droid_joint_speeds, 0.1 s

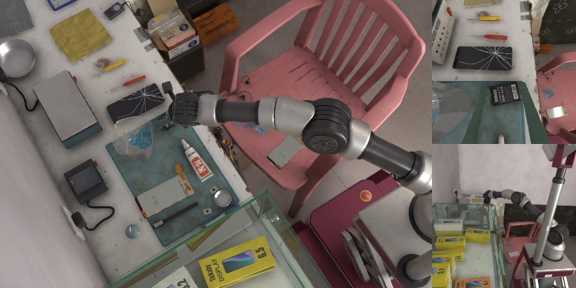R joints -36 63 15 45 -34 54 44, 682 487 940, 43 8 -90, 20 -98 1, 64. Torso joints 175. Camera 45 680 2442, 31 -16 -94, -52 -85 -2

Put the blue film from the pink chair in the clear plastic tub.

[0.00, 0.01, -0.02, 0.04, -0.01, -0.05, 0.02, 0.44, 0.000]
